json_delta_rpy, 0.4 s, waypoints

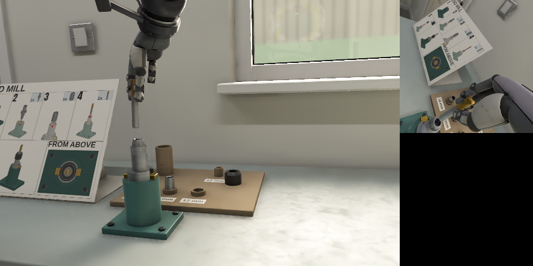R 426 -120 1026, -5 17 -98, 89 46 3, 3, tips 12 31 104, 20 50 105, 5 43 105, -8 36 47. Base. Camera -113 -314 1051, 97 16 -17, 16 -99 -4

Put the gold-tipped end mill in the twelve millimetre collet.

{"arm": {"position": {"x": -2.9, "y": -0.7, "z": -18.1}, "rotation": {"roll": -0.9, "pitch": -2.6, "yaw": 0.0}, "grip": 0.00, "thumb": {"thumb_x": 0.7, "thumb_y": 7.7, "thumb_z": -2.0}, "index": {"index_x": -1.4, "index_y": -7.0, "index_z": -2.3}, "middle": {"middle_x": 0.0, "middle_y": -0.9, "middle_z": -0.4}, "ring": {"ring_x": 0.0, "ring_y": 0.0, "ring_z": -0.1}}, "base": {"forward": 0.1, "left": 0.0, "turn_left": 0.0}}
